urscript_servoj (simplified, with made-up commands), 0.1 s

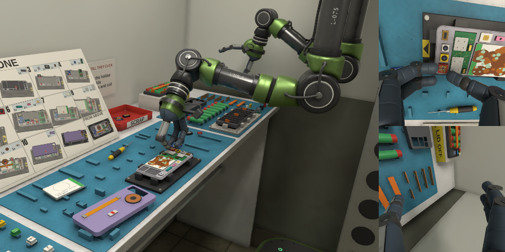R joints 0 -8 130 0 -112 0, 502 -220 177, 76 0 -64, 64 0 76, 126, tips 0 -75 146, 12 74 147, -12 74 147. L joints 14 -7 108 -42 -90 -106, 400 386 34, 0 5 -100, -5 100 5, 12, tips 0 15 129, 12 -14 131, -12 -14 131. Torso joints 685. Base. Camera -71 1110 425, 47 -81 -35, -86 -52 6
right: servoj([-0.0041, -0.1420, 2.2672, -0.0021, -1.9516, 0.0060])
right: rq_move(0)
right: set_thumb([0.000, -0.075, 0.146])
right: set_index([0.012, 0.074, 0.147])
right: set_middle([-0.012, 0.074, 0.147])
left: servoj([0.2515, -0.1283, 1.8838, -0.7317, -1.5672, -1.8464])
left: rq_move(230)
left: set_thumb([0.000, 0.015, 0.129])
left: set_index([0.012, -0.014, 0.131])
left: set_middle([-0.012, -0.014, 0.131])
set_torso([0.685])
set_base([0.000, 0.000, 0.0000])

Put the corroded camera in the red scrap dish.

right: set_thumb([0.000, -0.076, 0.146])
left: servoj([0.2513, -0.1299, 1.8770, -0.7320, -1.5607, -1.8400])
left: set_thumb([0.000, 0.016, 0.129])
left: set_index([0.012, -0.014, 0.130])
set_base([0.000, 0.000, 0.0002])
